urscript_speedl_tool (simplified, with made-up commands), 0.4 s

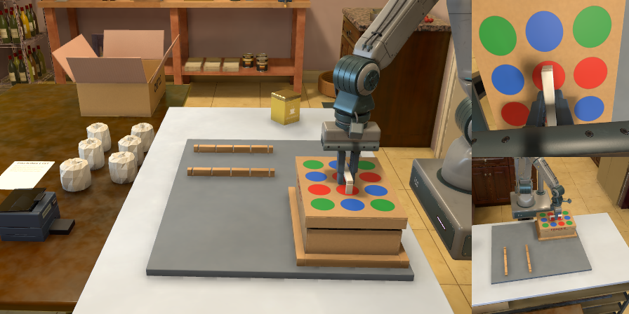R 232 493 925, 0 100 0, -100 0 4, 12. Base. Camera 632, 0 43 90, 100 0 0

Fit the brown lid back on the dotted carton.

speedl(in_tool([0.001, 0.001, 0.043, 0.00, 0.00, 0.00]), a=5)
rq_move(232)
set_base([0.000, 0.000, 0.000])
